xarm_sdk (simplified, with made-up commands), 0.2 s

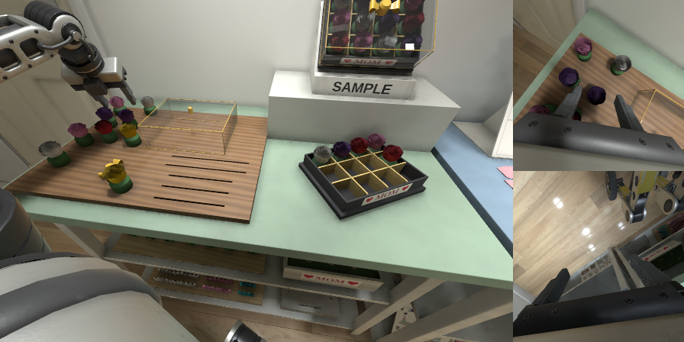R 220 -360 93, 0 0 -100, 0 100 0, 110. L 374 655 103, 36 34 -87, 70 -72 0, 60. Base. Head 32 42. Camera 110 44 344, 62 39 -68, 53 -85 0
right.set_servo_cartesian([220.5, -359.9, 93.3, 180.0, 0.0, -180.0])
right.set_gripper_position(850)
left.set_servo_cartesian([373.5, 654.5, 103.2, 179.7, -29.7, 44.2])
left.set_gripper_position(465)
base.move(0.0, 0.0, 0.0)
head.move(32.1, 42.5)

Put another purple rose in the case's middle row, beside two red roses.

left.set_servo_cartesian([373.1, 656.5, 102.5, 179.8, -29.8, 44.2])
